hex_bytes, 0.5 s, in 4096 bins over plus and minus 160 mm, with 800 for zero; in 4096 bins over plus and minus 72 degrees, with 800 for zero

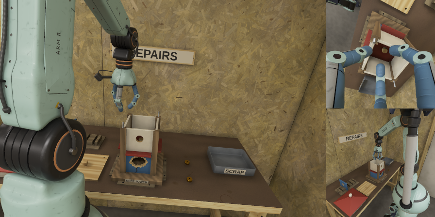R -133 280 692, -1 100 1, 14 0 99, 34, tips 0 -25 146, 22 13 147, -21 12 146. Base. Camera 610, 3 37 93, 100 -9 0

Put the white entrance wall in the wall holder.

4D07F9B4C8027FF761C2F800800800800800800800800800800800800
